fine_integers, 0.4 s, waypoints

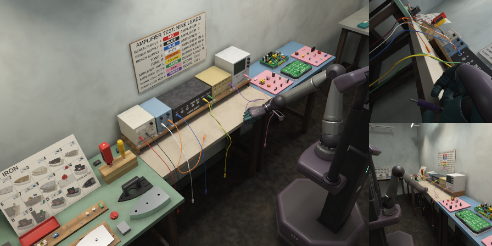R 497 191 784, 41 41 -81, 13 86 50, 12, tips 17 28 106, 17 66 107, 6 43 74, -10 40 65, -21 39 59. Base. Camera -464 1393 2113, 60 -46 -65, -65 -76 -6
49651,19058,78363,3277,26548,6823,1228,1681,2754,10603,1737,6621,10739,643,4343,7371,-984,4013,6533,-2125,3894,5944,0,0,0

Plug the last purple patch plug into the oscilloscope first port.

49978,19598,77591,3198,26552,7010,1054,1748,2793,10575,1680,6527,10739,644,4343,7465,-1025,4005,6674,-2049,3893,5947,2,11,-1
